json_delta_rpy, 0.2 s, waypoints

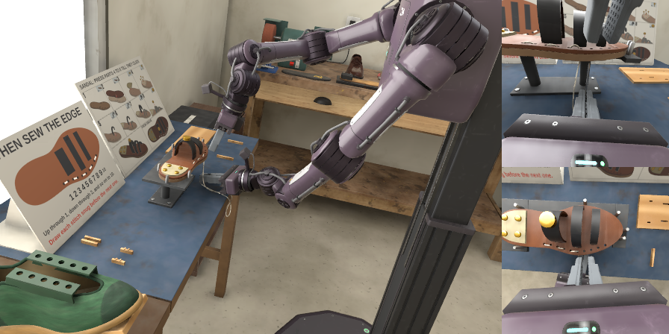R 544 -35 140, 30 5 -95, 15 -99 0, 10. L 560 -29 32, 96 -14 -25, -14 -99 0, 1. Base. Camera 269 1064 646, 13 -89 -44, -97 -21 14

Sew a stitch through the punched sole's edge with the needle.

{"right": {"position": {"x": 12.2, "y": 3.2, "z": -4.9}, "rotation": {"roll": 0.1, "pitch": -0.1, "yaw": 0.1}}, "left": {"position": {"x": 0.0, "y": -0.3, "z": 3.0}, "rotation": {"roll": 0.0, "pitch": 0.1, "yaw": 0.0}, "grip": 0.00}, "base": {"forward": 0.1, "left": 0.0, "turn_left": 0.0}}
